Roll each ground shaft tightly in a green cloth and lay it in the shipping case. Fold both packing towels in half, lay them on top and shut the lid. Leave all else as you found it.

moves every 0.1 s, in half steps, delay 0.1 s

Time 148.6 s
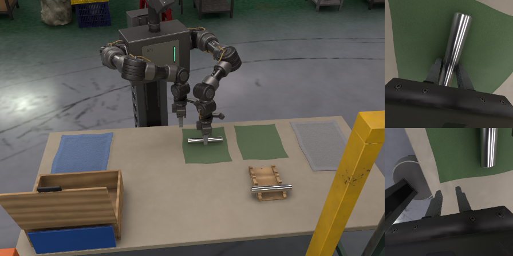C539 R495798635500600500510500401031e444703612 L527809614500600500510500400033e555717663

hold
L498500501
hold
hold
L500498500
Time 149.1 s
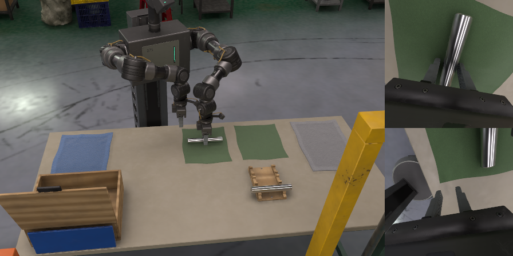C539 R495798635500600500510500401031e444703612 L527809614500600500510500400039e556717663

L500492500
L500484500
L500474500
L501466502
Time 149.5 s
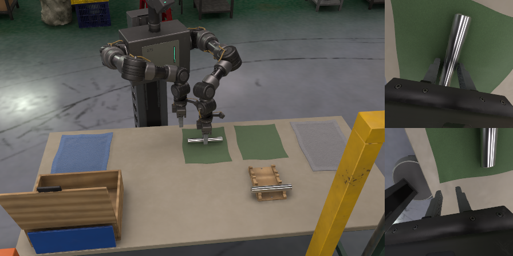C539 R495798635500600500510500401031e444703612 L527807614500600500510500400039e556716663

L503458505
L510458515
R506500501 L519470530
R511500502 L530488547
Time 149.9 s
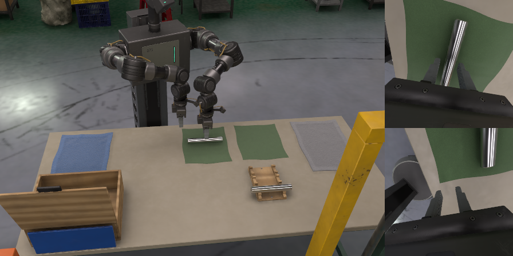C539 R495798635500600500510500401031e444703612 L528799616500600500510500400039e557711665

R518502503 L534498554
R524502504 L536500556500500500493
R531504504 L533502555
R535508503 L533502555
